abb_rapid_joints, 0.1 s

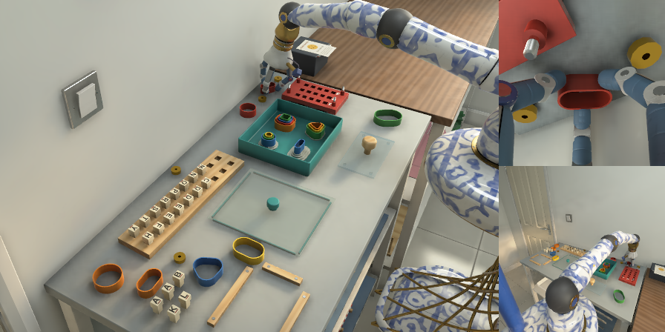R joints 1 73 -24 37 29 61 -53, 758 -91 21, 22 2 -97, 80 57 19, 35, tips 0 -25 147, 23 13 147, -22 13 147. Torso joints 560. Base. Camera 132 1190 864, 37 -68 -64, -87 -49 2
MoveAbsJ [1.2,72.7,-23.9,37.2,29.1,61.1,-52.6], vmax, fine, tool0;
g_MoveTo 35.3;
Set_thumb [0.0,-25.4,146.6];
Set_index [22.6,12.9,146.6];
Set_middle [-22.0,13.0,147.0];
Set_torso [559.8];
Set_base [0.0,0.0,0.0];

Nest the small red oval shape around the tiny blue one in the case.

MoveAbsJ [1.2,72.3,-23.8,37.5,29.1,61.3,-53.0], vmax, fine, tool0;
g_MoveTo 19.6;
Set_thumb [0.0,-22.8,145.4];
Set_index [19.1,11.1,144.8];
Set_middle [-16.2,9.3,144.6];
Set_base [0.0,0.2,0.0];
